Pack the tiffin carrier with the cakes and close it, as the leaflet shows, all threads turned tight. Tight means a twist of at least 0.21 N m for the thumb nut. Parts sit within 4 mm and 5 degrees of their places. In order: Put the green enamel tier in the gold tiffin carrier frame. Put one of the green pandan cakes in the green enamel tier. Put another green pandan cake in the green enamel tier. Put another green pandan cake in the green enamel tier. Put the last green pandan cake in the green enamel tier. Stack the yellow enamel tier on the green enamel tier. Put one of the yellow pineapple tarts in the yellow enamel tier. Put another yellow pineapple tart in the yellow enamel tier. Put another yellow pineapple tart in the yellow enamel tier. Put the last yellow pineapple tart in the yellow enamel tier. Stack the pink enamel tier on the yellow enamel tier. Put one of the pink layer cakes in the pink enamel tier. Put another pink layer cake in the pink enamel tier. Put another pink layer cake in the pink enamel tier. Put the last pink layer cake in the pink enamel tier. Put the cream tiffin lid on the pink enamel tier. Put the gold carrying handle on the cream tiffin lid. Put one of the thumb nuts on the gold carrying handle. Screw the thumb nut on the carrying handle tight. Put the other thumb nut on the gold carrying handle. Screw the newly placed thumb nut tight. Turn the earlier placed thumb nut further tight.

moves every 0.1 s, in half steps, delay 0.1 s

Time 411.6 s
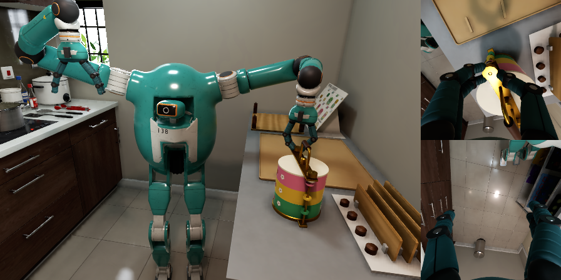C519 R391537466500600501600500507126t500425646i512574647m488574647e334509502 L577578458500600501579501439015t500517644i512484646m488486645e597519529

L501498503497596501500
L501498503498588499500
L502498501500554500500t500471485m500519492
L502498501500520500500
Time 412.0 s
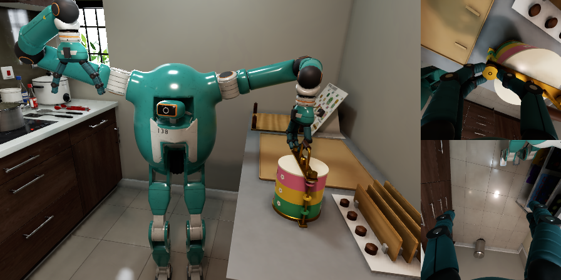C519 R391537466500600501600500507126t500425646i512574647m488574647e334509502 L577578458500600500522500402015t500517644i512484646m488487645e597520530

Lt500472485i500524489m500519491
hold
Lt500473486i500523489
Li500523490m500518492
L501498503501500498500t500486494i500512495m500509496
L501498503501496498500t500499500i500501500m500501500
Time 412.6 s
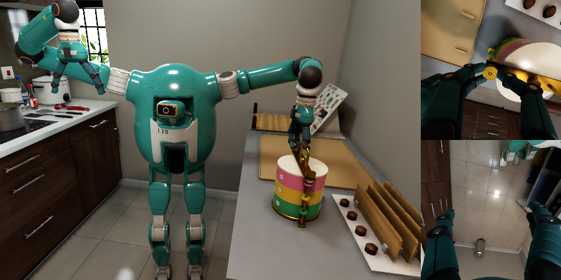C519 R391536466500600501600500507126t500425646i512574647m488574647e334509502 L577578458499600500514500401015t500517644i512484646m488486645e597520530

L501498503501486498500t500501500i500499500m500498500
L501498503501474498500t500502500i500497500m500497500
L502500501500454500500t500502500i500496500m500496500
L502500501500430500500t500502499
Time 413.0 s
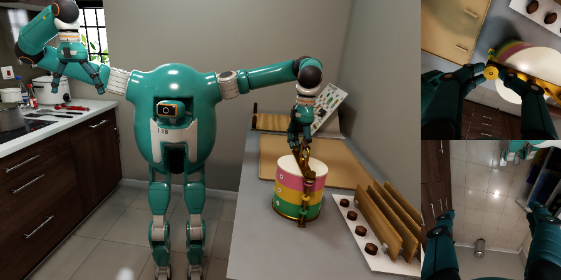C519 R391536466500600501600500507126t500425646i512574647m488574647e334509502 L577578458500600501525501403021t500521645i512482646m488484646e597520530

L502500501501414498500
L500500500501408498500
L500500500500406500500t500499500
Re500502500 L500500500500408500500i500499500m500498500e497492501
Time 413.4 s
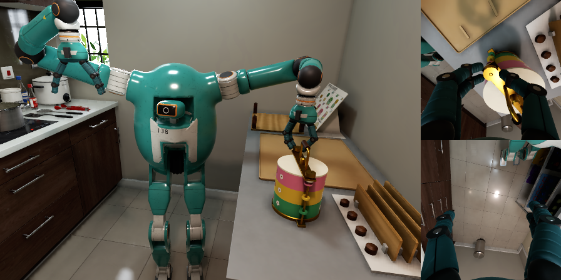C519 R391536466500600501600500507126t500425646i512574647m488574647e334509502 L578578459500600500576500435026t500523644i512479646m488481646e597520530

L500500500503408499500t500500501i500498500m500496500
L498498499502408501500t500501501
L500500500500406500500
L500500500501408498500t500501500
